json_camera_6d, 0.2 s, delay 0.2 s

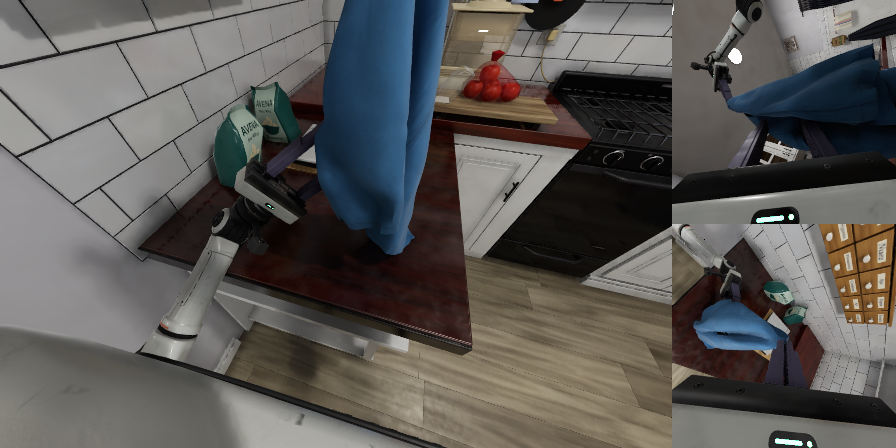R 87 -335 108, -38 2 92, -15 -99 -4, 3. L -2 -126 364, 79 -50 -34, 58 45 68, 59. Base. Head 14 49. Camera 1324, 0 -66 -75
{"right": {"position": [0.087, -0.335, 0.108], "rotation": [-0.912, 0.156, -0.378, -0.151, -0.988, -0.042], "gripper": 0.003}, "left": {"position": [-0.002, -0.126, 0.364], "rotation": [0.187, 0.735, -0.652, 0.578, 0.454, 0.678], "gripper": 0.059}, "base": [0.000, 0.000, 0.000], "head": [0.248, 0.848]}

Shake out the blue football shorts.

{"right": {"position": [0.087, -0.335, 0.108], "rotation": [-0.912, 0.156, -0.379, -0.151, -0.988, -0.044], "gripper": 0.003}, "left": {"position": [-0.001, -0.134, 0.362], "rotation": [0.187, 0.735, -0.651, 0.577, 0.454, 0.679], "gripper": 0.046}, "base": [0.000, 0.000, 0.000], "head": [0.250, 0.846]}
